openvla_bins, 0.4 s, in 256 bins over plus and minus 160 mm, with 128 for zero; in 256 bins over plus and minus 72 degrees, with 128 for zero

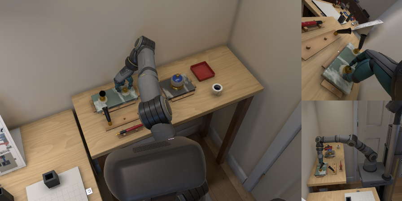R -110 -49 1162, 3 58 81, -93 31 -19, 17, tips 13 19 105, 13 60 106, 5 36 62. Base. Camera 941, -2 -60 -80

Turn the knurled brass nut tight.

128 128 128 128 125 124 54 128 128 128 128 128 128 128 128 129 128 128 128
